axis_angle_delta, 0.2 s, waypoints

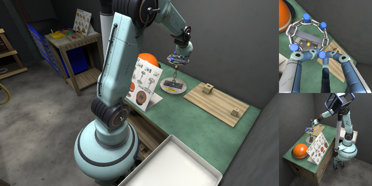R 358 472 300, 34 52 -78, 88 -47 7, 14, tips 0 -26 147, 7 5 147, -8 5 147. Base. Camera 144 -386 738, -7 75 -66, 100 9 -1

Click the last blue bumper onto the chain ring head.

position: -1.2 0.4 -0.8; rotation: -0.21 0.39 0.89 1.1; gripper: 0.0; thumb: 0.0 1.0 -0.3; index: -0.2 -0.6 -0.2; middle: 0.3 -0.8 -0.3
base: 0.0 0.0 0.0
